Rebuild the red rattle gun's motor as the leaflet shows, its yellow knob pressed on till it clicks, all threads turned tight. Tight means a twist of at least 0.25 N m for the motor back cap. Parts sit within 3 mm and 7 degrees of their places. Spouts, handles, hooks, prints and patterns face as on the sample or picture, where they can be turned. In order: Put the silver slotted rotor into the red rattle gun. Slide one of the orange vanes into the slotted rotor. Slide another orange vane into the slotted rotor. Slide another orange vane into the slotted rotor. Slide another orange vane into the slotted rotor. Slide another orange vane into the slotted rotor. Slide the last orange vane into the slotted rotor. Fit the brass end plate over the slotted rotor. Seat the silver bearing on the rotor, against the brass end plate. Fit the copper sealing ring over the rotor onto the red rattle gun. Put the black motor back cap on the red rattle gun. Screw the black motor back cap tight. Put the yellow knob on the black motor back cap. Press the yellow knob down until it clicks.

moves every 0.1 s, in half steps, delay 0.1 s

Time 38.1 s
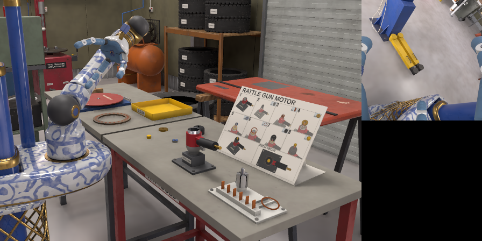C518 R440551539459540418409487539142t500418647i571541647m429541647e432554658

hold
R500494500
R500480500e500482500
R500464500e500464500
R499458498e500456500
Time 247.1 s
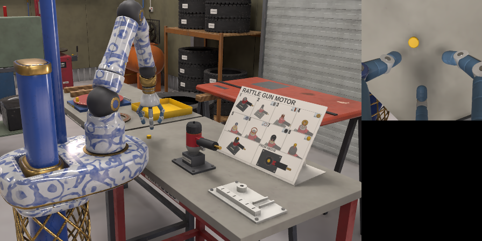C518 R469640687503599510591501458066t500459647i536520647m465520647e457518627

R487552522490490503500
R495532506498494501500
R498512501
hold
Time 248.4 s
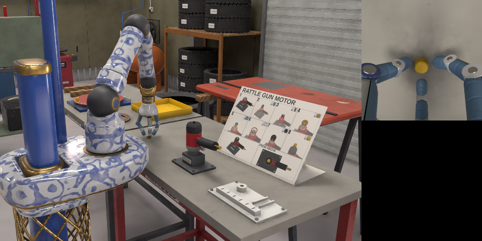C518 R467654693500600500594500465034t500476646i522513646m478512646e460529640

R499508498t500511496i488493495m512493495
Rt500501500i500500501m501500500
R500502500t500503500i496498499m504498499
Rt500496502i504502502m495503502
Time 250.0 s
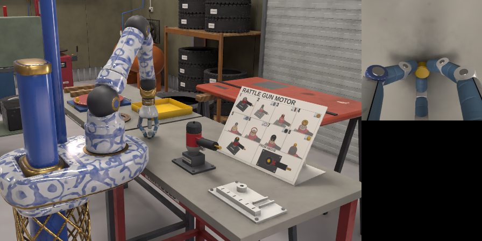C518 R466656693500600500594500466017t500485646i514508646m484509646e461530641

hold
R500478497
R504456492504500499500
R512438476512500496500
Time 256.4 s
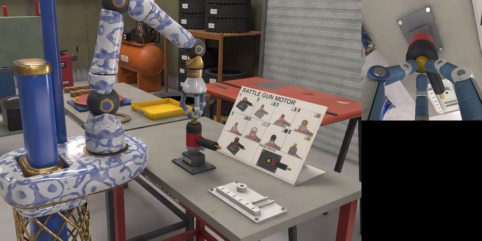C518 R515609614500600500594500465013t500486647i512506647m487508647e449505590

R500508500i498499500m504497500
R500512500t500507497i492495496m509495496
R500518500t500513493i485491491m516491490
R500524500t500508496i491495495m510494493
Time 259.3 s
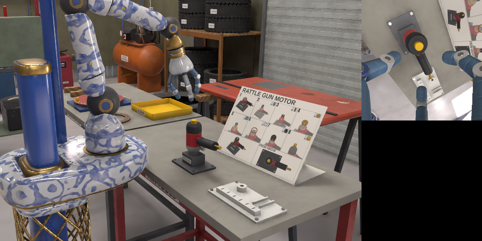C518 R509587612527596510591478464067t500459647i536521647m464521646e418505579

hold
hold
hold
hold
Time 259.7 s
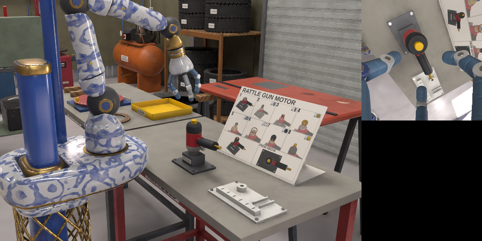C518 R509587612527596510591478464067t500459647i536521647m464521646e418505579

done
